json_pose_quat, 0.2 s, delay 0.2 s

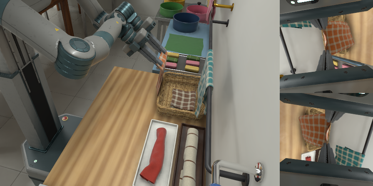R 660 27 1062, 76 5 -65, 65 0 76, 2. L 660 134 1063, 76 -5 -65, -65 0 -76, 2. Base. Camera 766 -798 1616, -17 73 -67, 97 25 3
{"right": {"position": [0.660, 0.027, 1.062], "rotation": [0.281, 0.635, 0.648, 0.314], "gripper": 0.002}, "left": {"position": [0.660, 0.134, 1.063], "rotation": [0.281, -0.635, 0.648, -0.313], "gripper": 0.002}, "base": [0.000, 0.000, 0.000]}

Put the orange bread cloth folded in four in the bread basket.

{"right": {"position": [0.729, 0.027, 1.041], "rotation": [0.304, 0.621, 0.639, 0.337], "gripper": 0.000}, "left": {"position": [0.728, 0.134, 1.042], "rotation": [0.308, -0.621, 0.636, -0.339], "gripper": 0.000}}
